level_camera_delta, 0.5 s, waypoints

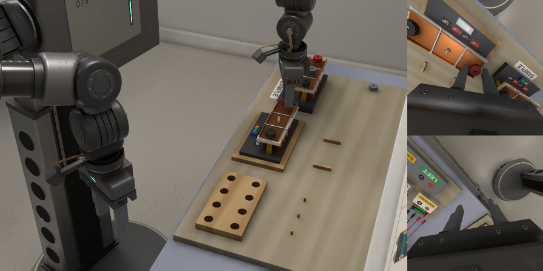R -169 758 768, 0 100 0, -64 0 77, 55. L 209 834 1275, 0 100 0, -1 0 100, 31. Base. Camera 949, 0 60 80, 100 1 0

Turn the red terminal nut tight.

R500500500 L500499501500364499500 B500500500
